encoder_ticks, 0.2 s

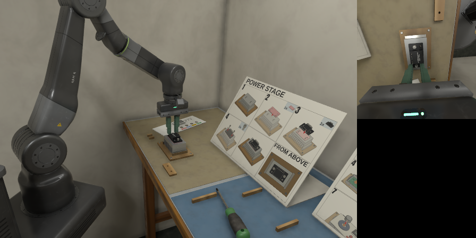R joints 29 31 92 0 56 110, 427 -280 70, 0 -1 -100, -66 75 -1, 19. Torso joints 364. Camera -439 -569 518, 88 27 -40, 30 -95 1
2379,2406,3096,2045,2686,3299,19,364

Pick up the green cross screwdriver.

2388,2385,3085,2045,2719,3291,19,364
